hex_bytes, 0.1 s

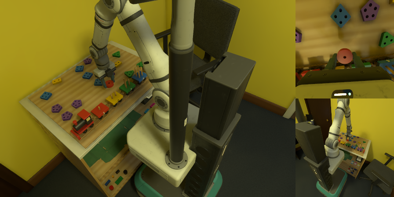R -287 780 834, 0 100 1, 69 0 72, 49. Base. Camera 1620, -6 74 67, 100 9 0

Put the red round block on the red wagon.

75C7037BC7FC7FB7DCA50800800800
